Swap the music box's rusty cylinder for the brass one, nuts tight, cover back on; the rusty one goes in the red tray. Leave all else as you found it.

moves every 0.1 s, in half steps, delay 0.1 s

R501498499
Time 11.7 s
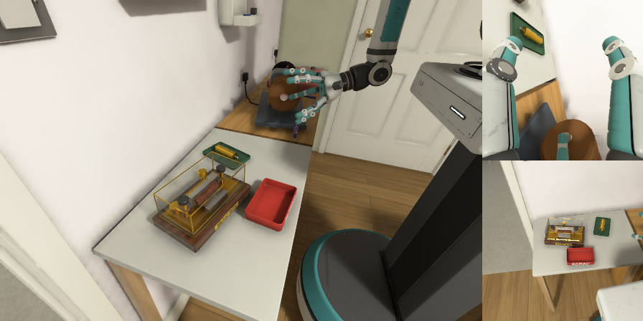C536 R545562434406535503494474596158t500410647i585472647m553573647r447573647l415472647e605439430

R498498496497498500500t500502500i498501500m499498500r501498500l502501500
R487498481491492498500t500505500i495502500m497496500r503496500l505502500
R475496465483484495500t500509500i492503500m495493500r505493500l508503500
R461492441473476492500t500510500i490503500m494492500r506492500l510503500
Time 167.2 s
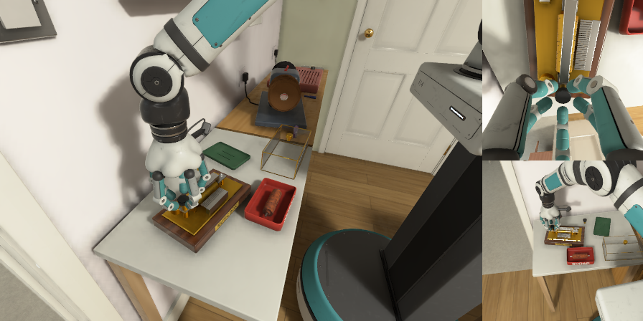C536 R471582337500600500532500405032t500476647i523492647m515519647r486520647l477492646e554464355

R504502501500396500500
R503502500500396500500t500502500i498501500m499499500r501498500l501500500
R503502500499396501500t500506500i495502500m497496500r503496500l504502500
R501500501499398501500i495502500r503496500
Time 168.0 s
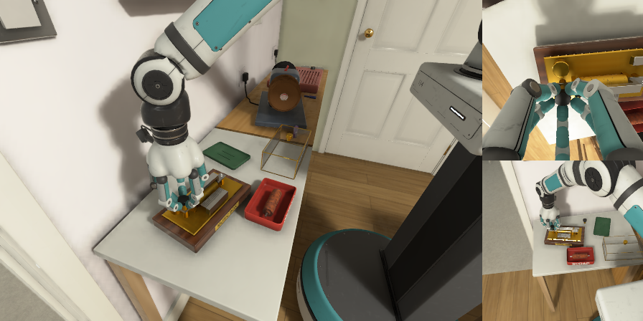C536 R471583337500600500600500498022t500482648i518495648m511519647r489515648l482494647e554464355

Rt500505498i495501498m499495498r503495497l503501499
R503498503500528500500t500509497i489503496m496490496r506491495l507502496
R503498503500570500500t500512495i485504492m493487493r509488492l511504493
R503498503500596500500t500509496i488504494m495492496r507489494l509502495
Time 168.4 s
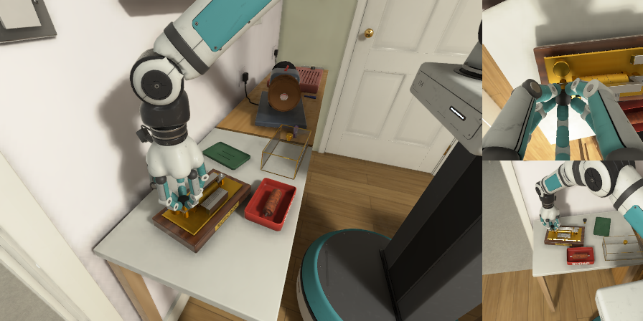C536 R471583337500600500598500483019t500483647i517495647m510516646r490515647l484495647e554464355

R503498503500604500500i488504493r507489493l509502494
R504498501500606500500t500510495i486505493m494491495r508487492l511502494
R503498500500606500500t500511494i485505492m493490494r509486491l513503493
R503498500500606500500
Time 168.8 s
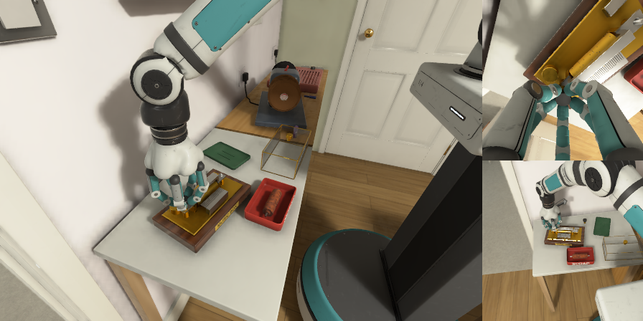C536 R471583337500600500558500418019t500484647i517495647m510515646r490514647l484495646e554464355

R503498500500604500500
R503496500500604500500l512502493
R503496500500606500500
R503496500500606500500
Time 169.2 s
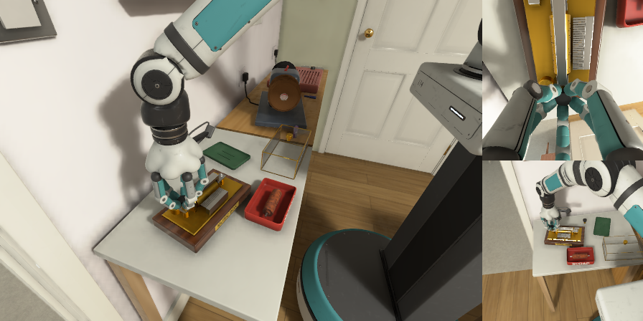C536 R471583337500600500482500402018t500484647i517495647m510515646r490514647l484495646e554464355

R503496500500604500500
R503496500500604500500
R501496499500606500500i484506491m493491494r509486491
R501496499499606501500
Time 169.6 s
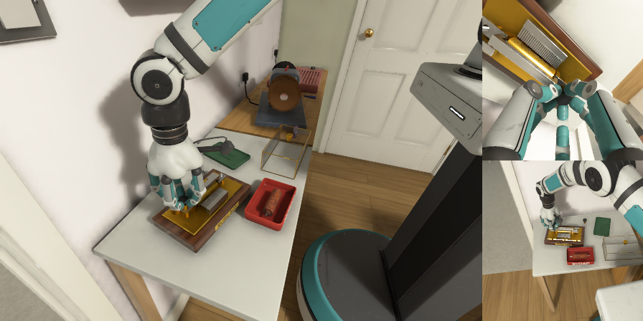C536 R471583337501600500418501443018t500484647i517495647m510515646r490514647l484495646e554464355

R501496499500606503500
R500496500500602500500
R500496500500570500500
hold
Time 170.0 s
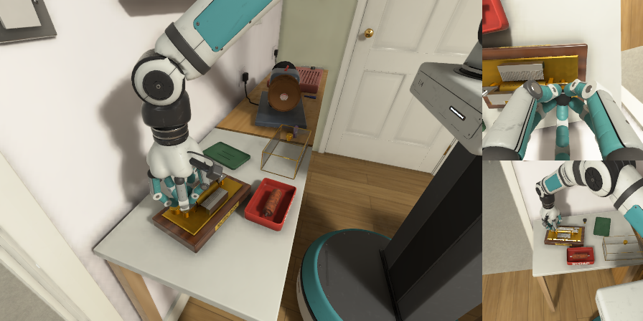C536 R471583337501600500401501515018t500484647i516495647m509515646r489514647l484495646e554464355

R501496501499506501500
hold
R500496500500502500500t500509496i488505493m495494497r508488493l510502495
R500496500500534500500
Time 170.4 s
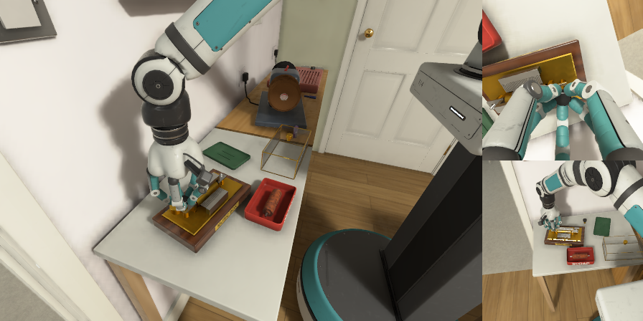C536 R471583337500600500402500521018t500484647i516495647m509515646r490514647l484495646e554464355

R500496500500576500500t500511495i486505492m494493496r509487492l512502494
R501496501501600501500t500512494i485505491m493492495r510486491l514503492
R501496501501606501500
R501496501499606501500i485506491
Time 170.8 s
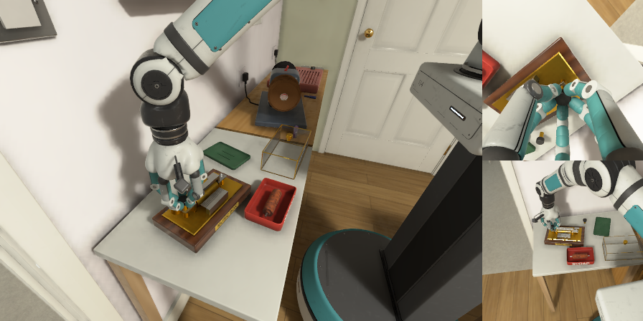C536 R471583337501600501429500571018t500484647i516494647m510515646r490515647l484495646e554464355

R501496501499606501500t500508496i489505494m494496497r505488493l509500495
R501496501500606500500t500510495i488507492m492495495r505485492l512499494
R501496501500606500500t500511494i487510491m489495494r504483491l513498493
R501498501500608500500i488512492m489494494r503481491l514498493
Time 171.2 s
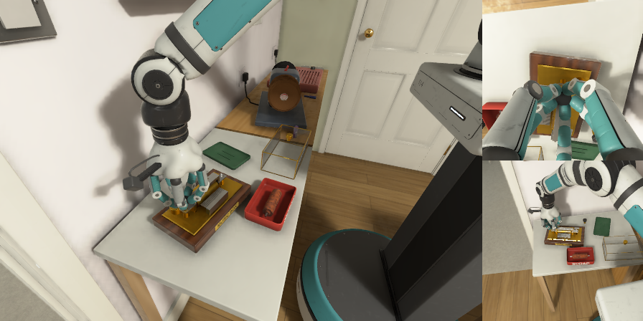C536 R471583337501600500500500600019t500484647i514491646m511515647r493516647l484496646e554464355

R501498501501608501500i489514492r502481491
R503498503501606501500i490514492r500479490l514499493
R503498503500606500500i491515492
R503498503500594500500
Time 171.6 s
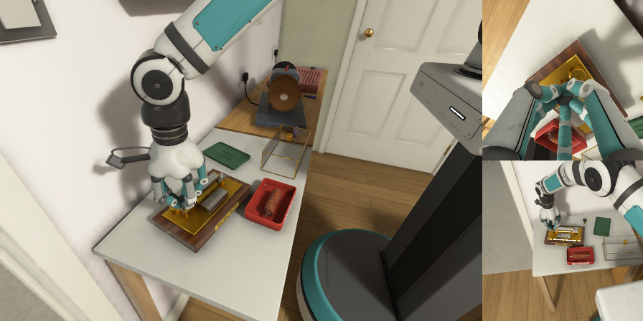C536 R471583336500600500572500570018t500485647i513491646m509516646r493517647l486493645e554464355

R503500503500556500500i491516493m492491494l511504494
Rm491490493l509505495
Rt500508496m490490493r512487491
Rr514494493
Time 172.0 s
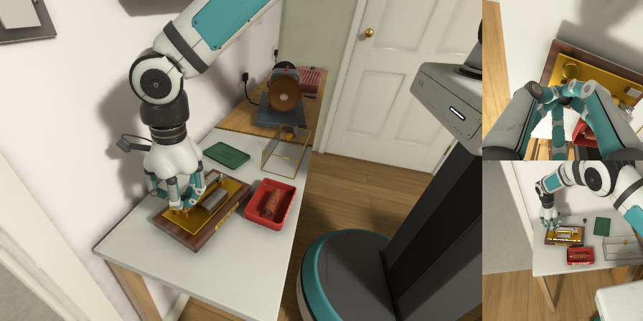C536 R470583336500600500591500542017t500487646i514493646m511517647r484505644l488493644e554464355

R503498503500500500500i490513492r515496494
hold
R504498501t500506497m489488492r517497494l506504497
Rt500507496i491509493m490487491l507505495
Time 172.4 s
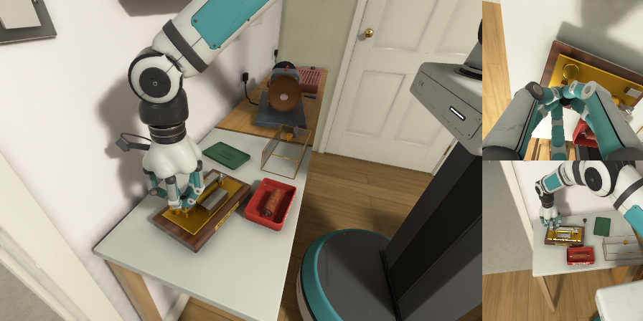C536 R470582336499600500591501541017t500488645i513497645m510518647r484506646l489494644e554464355

Rt500504498i495503498m491489493r516501496l503503498
Ri494500497m496490495r512498496
Rt500501499i495500498m497492496r509497496l502502499
Rt500500499i496500498m498494497r508499497l500502499
Rt500494501i503498500m501499499r504504499l495500501
Rt500488501i509496501m505504501r500510500l489498502
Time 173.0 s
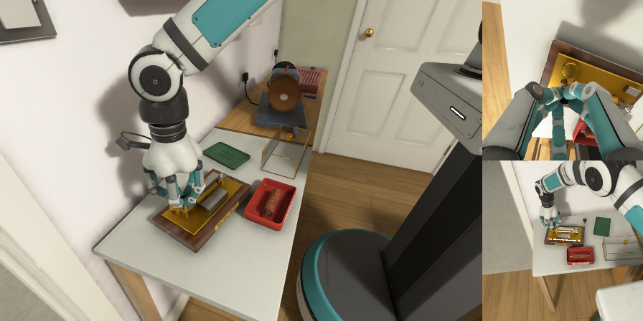C536 R470582336500600500591500541014t500488645i513496645m509515645r486508645l488495644e555464355

Rt500487502i511496502m506506502r499512501l488498503
Rt500491501i511496502m506506502r497511501l491498502
Ri506498501m505506502r499508502
Ri502499500m502502500r500503500
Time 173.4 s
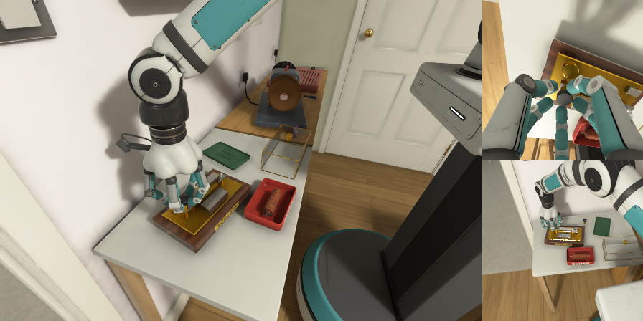C536 R470583336500600500591500541034t500475646i524492646m515520647r485520646l477493646e554464355

Rm500501500r501501500
R503496503500472500500m499499500
R504492504500432500500
R506490505500406500500
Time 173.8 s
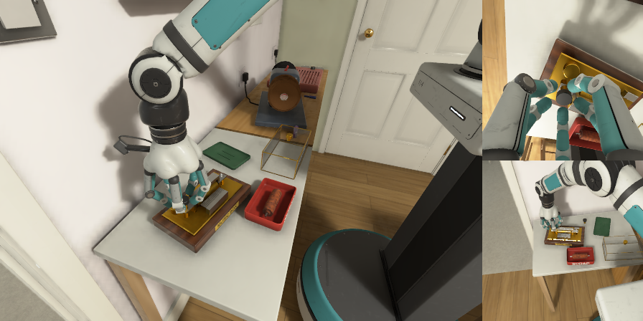C536 R471582336500600500579500562034t500475646i524492646m515521647r485521646l476492646e555464355

R506488502500398500500
R504486501500398500500
R501490501500398500500
R501496501500398500500
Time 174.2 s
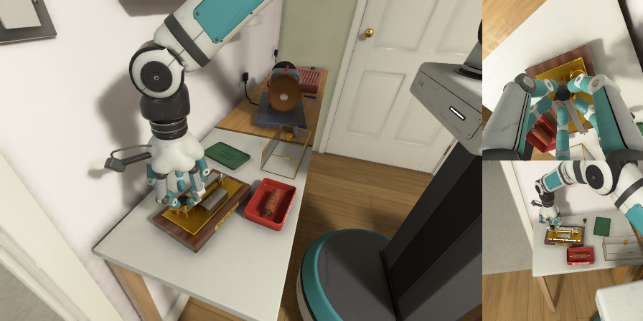C536 R471580337500600500513500599034t500475646i524492646m515520647r485521646l476492646e555462355

R501498501500398500500
R503498503500398500500
R503498503500418500500
R501498501500458500500
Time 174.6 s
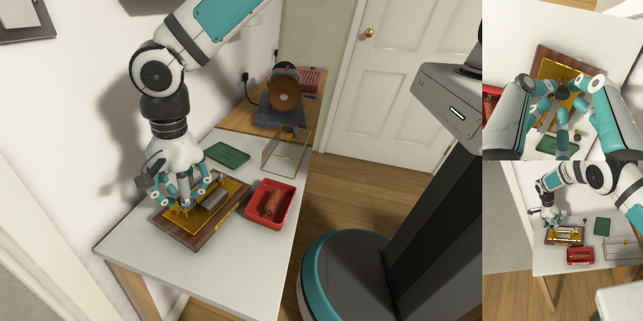C536 R471580337500600500445500584034t500475646i524492646m515520647r485521646l476492646e555462355

hold
hold
hold
R504500501
R503506500
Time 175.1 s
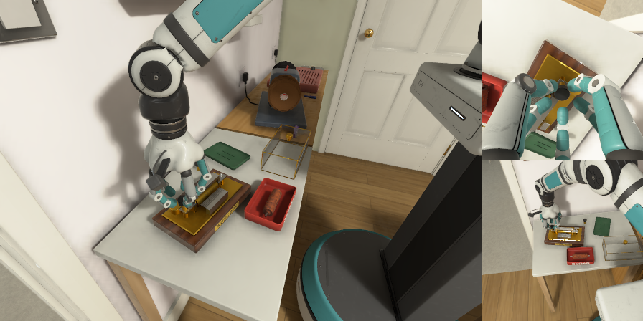C536 R471580337500600500441500581034t500475646i524492646m515520647r485521646l476492646e555462355

R503512500
R501514501
hold
hold
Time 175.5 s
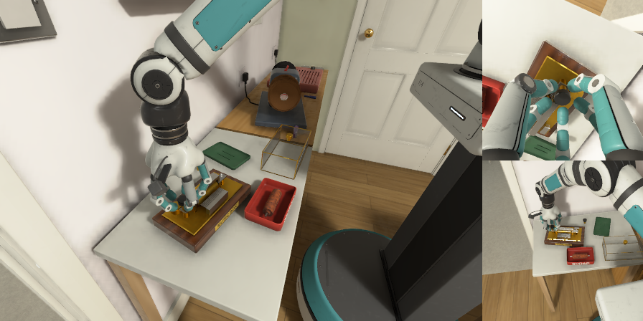C536 R471583337500600500441500581034t500475646i524492646m515520647r485521646l476492646e554464355

Rt500501500i499501500m499498500r500499500l501500500
Rt500505500i496502500m497496500r502496500l505501500
Rm497496500
Rt500505500i496501500m497495499r502497500l505502500
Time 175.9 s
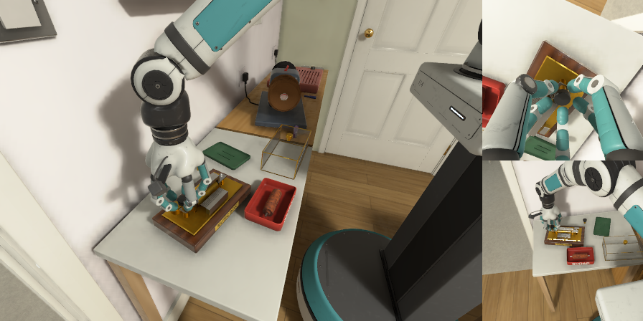C536 R471583337500600500441500581028t500479647i522493646m513518647r487518646l479493647e554464355

Rt500505500i495501500m497495500r503497500l505502500
Rt500505500m497496500r503497500l505502500
Rt500503500i495501500m497496500r503497500l501500500
Rt500499499i495502500m500500499r503496500
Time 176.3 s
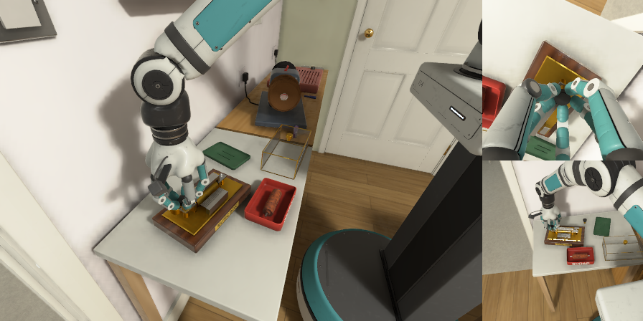C536 R471583337500600500441500581021t500482647i518494647m511515648r489516647l482494648e554464355

Rt500499499i497501500r499500500l500500499
Rt500507497i494502496m494492495r504494496l510504495
Rt500513494i486505491m489486491r509488491l517506491
Rt500512495
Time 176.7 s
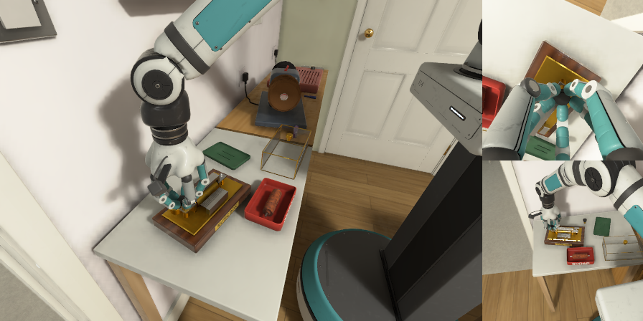C536 R471583337500600500441500581018t500483646i516495646m510513646r490515646l483494647e554464355

hold
hold
R501498501500534500500t500511494m490486491r508488492l516505491
R501498501500568500500i486504492r509488492
R501498501500582500500t500512494m489486491r508487492l517504491
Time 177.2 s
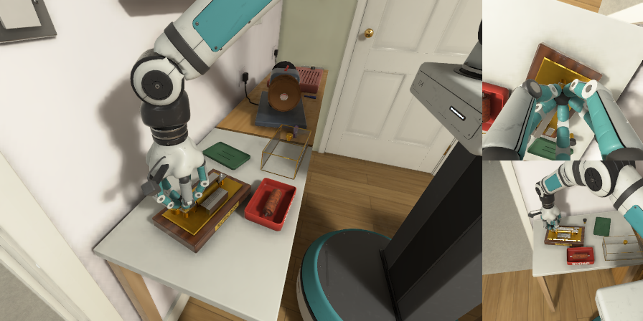C536 R471583337500600500463500593018t500483646i515493646m512512646r492516646l483497646e554464355

R501500501499578501500t500513493i485508490m485487489r507484491l519502490
R504498501499548501500t500514492i485512489m482487488r505481490l522498488
R504498501500518500500t500515492i487514490m481489488r503480490l523495488
Ri487515490m479490488r501479490l524493488
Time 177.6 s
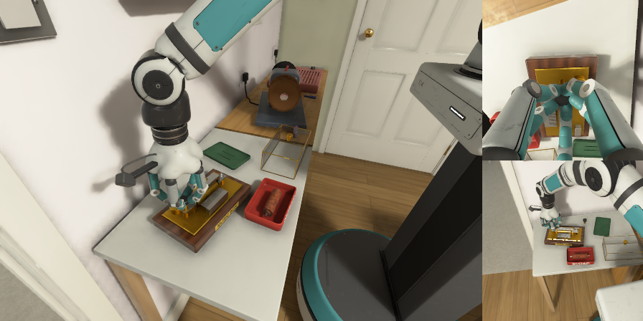C536 R471583337500600500499500600017t500484646i513491645m514508646r495517645l482500646e554464355

Ri487516490m479491488r500479490l524492488
R504498501500506500500i487516490m478492488r500478490l524491488
R504500501500536500500
R504500501500568500500i488516490m477492488r499478490l525492487
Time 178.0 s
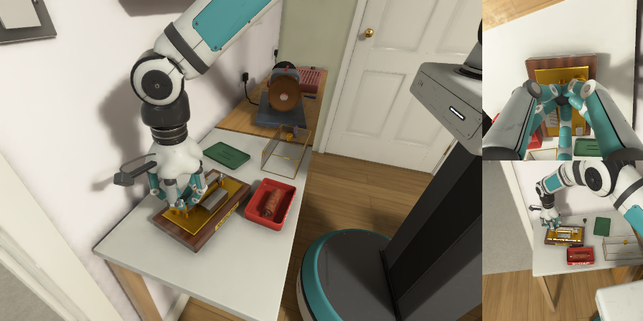C536 R471583337500600500510500599017t500484646i514492646m513509646r495517646l483498647e554464355

R504500501500582500500t501515491m477493488r498477489l525491487
R504500501500580500500t501514492i489517490m476493488r498476489l524494487
R508500499500550500500t501514492i491511492l518510488
R510502498500518500500t501514492i496505497m485490489l515515489
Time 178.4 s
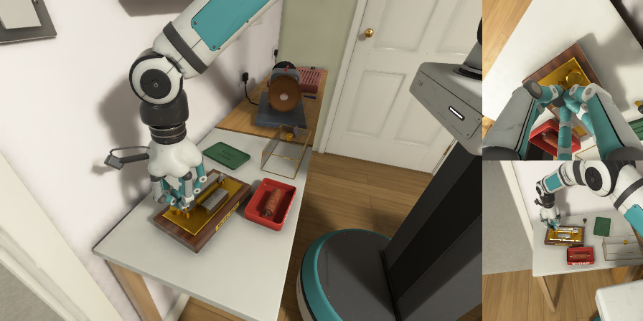C536 R470583337499600500557500582015t500485646i509502641m505513645r493517646l488485646e554464355

Rt501514492i490499494m490489491l515518489
Rt501514492m491488491l515519489
R507502498t501513492i491499495m491487491l514521489
Rt501511493i493500496m492489492r500479490l513519490
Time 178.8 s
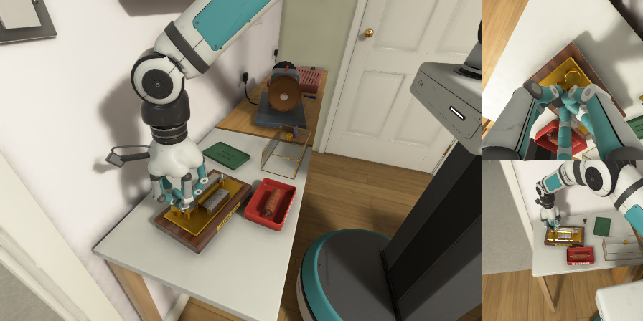C536 R470583337499600500558500581015t500486645i508500641m505512645r493518646l487486646e554464355

R506500500t500504498i497500499m497495497r502492497l506506497
R506498500t500499500i501500500m500501500r500499500l501500500
Rt500498501r500500499l500499500
Ri502500500m500501499r499500499
R504498501t500499499i502500500m500501499l499500499
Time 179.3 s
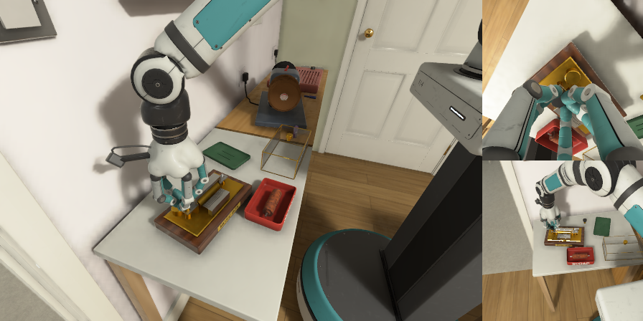C536 R471583337500600500558500581018t500484646i508500641m506514646r493520647l486484647e555464355

Rt500498500i504500501m501502500r498501500l498500499
Rt500494500i509497502m505506500r495503500l493501499
Rt500494501i513494505m506505501r493503500l493502500
Rt500495500i510494504m506504501r495501500l492507500
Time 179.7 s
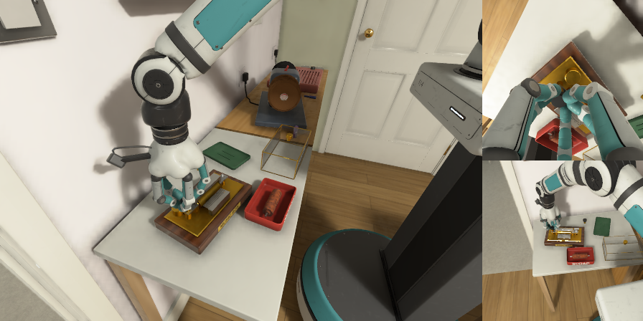C536 R471583337500600500558500581025t500480646i513499642m508517645r490521646l482485646e555464355

Rt500497500i507496503r497499500l496507500
R501488501t500496500i505497502m504502501r498500500l496505501
R502472504500494500500i505498502m503503501l497502501
R500466521500478500500t500497500
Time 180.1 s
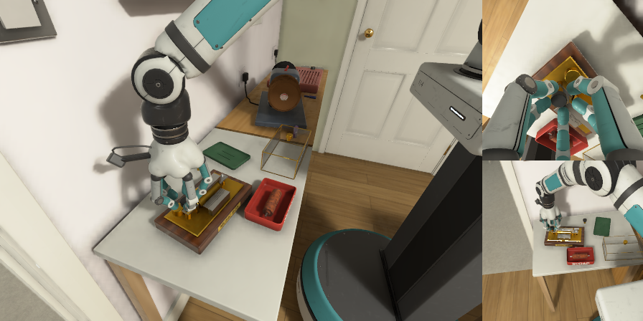C536 R471581337500600500558500582033t500475646i523493646m514520646r485521646l476491646e555462355

R502472549500456500500
R501486568500438500500t500499500i501499500
R500502575500426500500m501500500
R499512571500422500500
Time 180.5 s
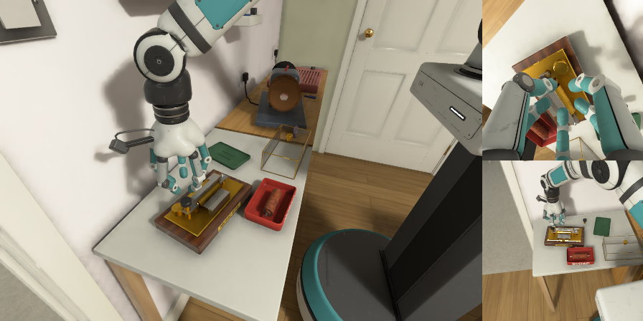C536 R471577348500600500524500597037t500473646i525492647m515522647r485522646l475492647e556459362

R500514567500420500500
R501514562500418500500
R502516561500418500500
R501516559500420500500
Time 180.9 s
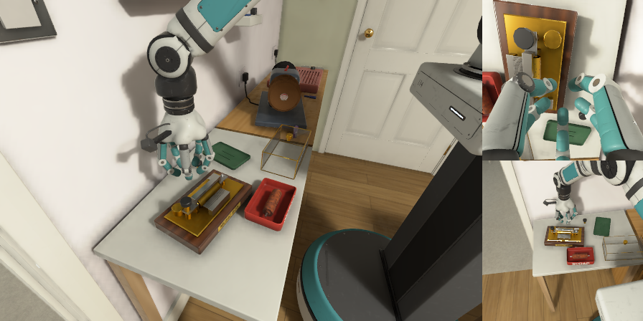C536 R470581362500600500465500593037t500473646i526492647m516522647r485522646l475492647e554460368

R499514561500420500500
R500514564501420501500
R501516565501420501500
R500520567500422500500
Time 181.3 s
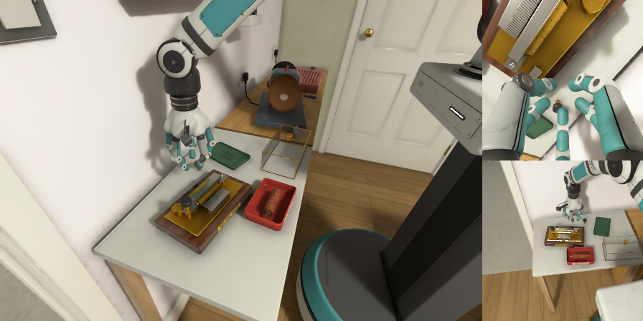C536 R470585375500600500418500557037t500473646i526492647m516522647r485522646l475492647e553463375

R499524571500426500500
R499526561500440500500
R501526541500460500500
R501518523501478501500
